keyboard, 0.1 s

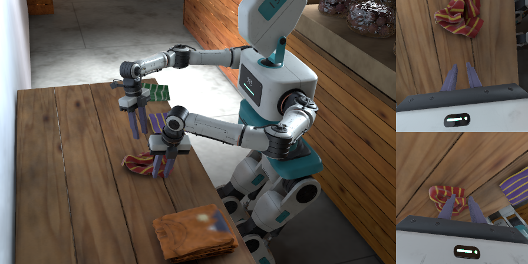R -171 967 1510, 15 98 -10, 55 0 84, 40. L -74 953 1240, -20 96 19, 94 14 30, 28. Base. Camera 1864, 3 53 85, 100 -6 0

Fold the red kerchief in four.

R> f1 s4 l1 L> d2 f1 w22 l1
